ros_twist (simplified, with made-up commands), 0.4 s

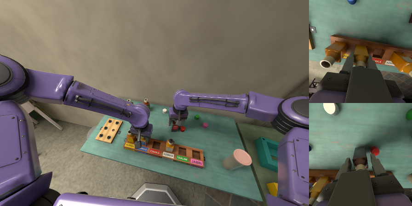R 489 -90 822, 0 0 -100, 8 -100 0, 60. L 371 88 830, 0 0 -100, -14 -99 0, 38. Base. Head 5 46. Camera 131 7 1361, 69 6 -72, 9 -100 0

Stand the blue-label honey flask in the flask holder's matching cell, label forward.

right_twist: {linear: {x: -0.001, y: 0.000, z: -0.001}, angular: {x: 0.00, y: 0.00, z: 0.00}}
right_gripper: {position: 0.028}
left_twist: {linear: {x: 0.000, y: 0.000, z: 0.000}, angular: {x: 0.00, y: 0.00, z: 0.00}}
left_gripper: {position: 0.049}
cmd_vel: {linear: {x: 0.000, y: 0.000}, angular: {z: 0.000}}
head: {pan: 0.00, tilt: 0.00}
